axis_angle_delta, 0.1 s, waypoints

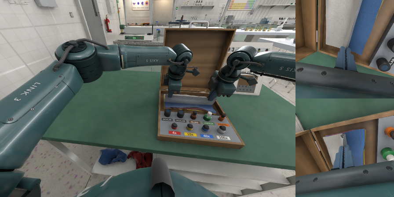R 517 -264 872, 20 0 -98, -98 0 -20, 2. L 523 -67 872, 21 1 -98, -98 2 -21, 2. Base. Head 6 40. Camera 114 8 1182, 76 8 -64, 10 -100 0

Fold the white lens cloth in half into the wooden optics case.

right position: -0.7 -0.1 -0.5; rotation: -0.08 0.98 0.20 0.6; gripper: 0.0
left position: -0.6 0.1 -0.5; rotation: -0.10 1.00 0.00 0.5; gripper: 0.4
base: 0.0 0.1 0.0
head: 0.7 -0.1
